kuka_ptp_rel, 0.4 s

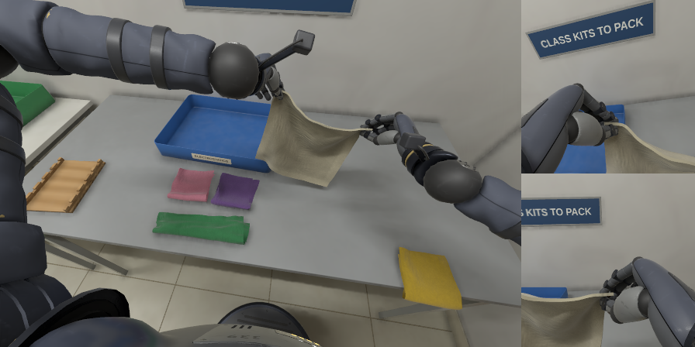R joints 53 65 -64 126 5 -43 114, 575 -176 289, 53 57 -63, 85 -31 44, 0, tips 15 44 122, 21 57 125, 5 53 124, -12 51 122, -27 54 109. L joints 115 35 -107 118 45 -68 122, 584 51 369, 39 -36 -85, -91 -31 -29, 0, tips 16 -40 125, 22 -53 126, 4 -51 125, -13 -46 121, -28 -49 109. Torso joints 791. Base. Head 10 52. Camera 124 13 645, 60 11 -79, 17 -98 0

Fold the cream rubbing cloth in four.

R: PTP_REL {A1 14.94, A2 3.29, A3 -6.23, A4 -4.50, A5 24.86, A6 6.24, A7 -24.54}
L: PTP_REL {A1 -3.95, A2 4.81, A3 -1.83, A4 1.78, A5 -12.25, A6 11.39, A7 -1.97}
L: GRIP(0.2)
